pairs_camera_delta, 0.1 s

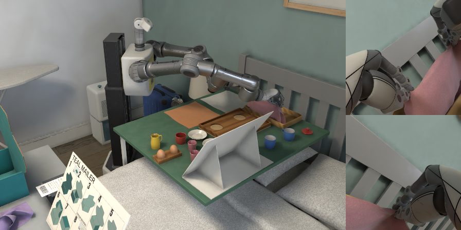R 596 -61 1909, 59 63 50, 77 -62 -13, 0, tips 18 46 135, 27 54 136, 4 52 135, -11 51 132. L 471 -121 2036, 54 71 46, -83 53 15, 0, tips 19 -54 130, 28 -62 136, 5 -59 135, -11 -54 132. Base. Camera 978, -1 -88 -47

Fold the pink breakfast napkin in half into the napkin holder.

R: position x=+2 y=+3 z=+3 thumb thumb_x=+5 thumb_y=+40 thumb_z=-23 index index_x=-9 index_y=-25 index_z=-13 middle middle_x=+2 middle_y=-11 middle_z=-6 ring ring_x=+0 ring_y=+0 ring_z=+0 | L: position x=+0 y=+8 z=+3 rotation rx=+0.1 ry=+0.4 rz=+0.3 thumb thumb_x=+3 thumb_y=-26 thumb_z=-16 index index_x=-7 index_y=+24 index_z=-11 middle middle_x=+0 middle_y=+11 middle_z=-6 | base forward=+0 left=+0 turn_left=+0.0
